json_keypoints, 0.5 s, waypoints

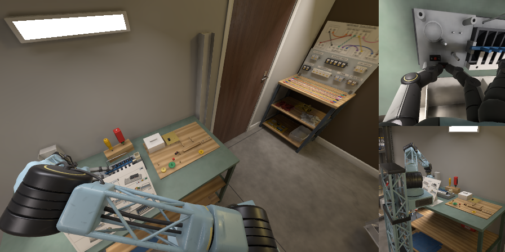R 524 646 83, 5 -14 -99, 34 -93 15, 4, tips 0 -9 174, 30 125 156, 0 19 181, -30 127 155. Base. Camera 20 184 928, 71 -17 -69, -24 -97 0
{"arm": {"points": [517.6, 662.3, 201.4, 519.4, 656.8, 80.9, 527.7, 634.3, 84.5], "thumb": [0.0, -9.0, 174.1], "index": [30.3, 125.1, 156.3], "middle": [0.0, 18.6, 180.8], "ring": [-30.3, 127.1, 154.7]}, "base": [0.0, 0.0, 0.000]}

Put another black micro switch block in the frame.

{"arm": {"points": [517.8, 662.1, 199.2, 520.3, 654.7, 79.0, 527.1, 636.1, 82.0], "thumb": [0.0, -1.0, 170.3], "middle": [0.0, 6.9, 176.6], "ring": [-30.3, 127.8, 153.9]}, "base": [0.1, 0.0, 0.000]}
